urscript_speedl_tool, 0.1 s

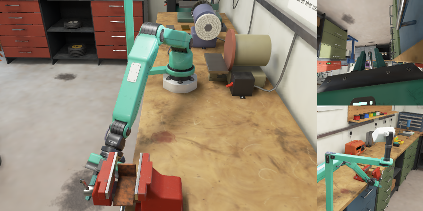R -190 669 545, -31 62 -72, 95 19 -25, 26. Camera 647, 0 53 85, 100 0 0

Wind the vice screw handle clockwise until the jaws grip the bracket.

speedl(in_tool([0.000, 0.000, 0.000, 0.00, 0.00, 0.00]), a=5)
rq_move(255)
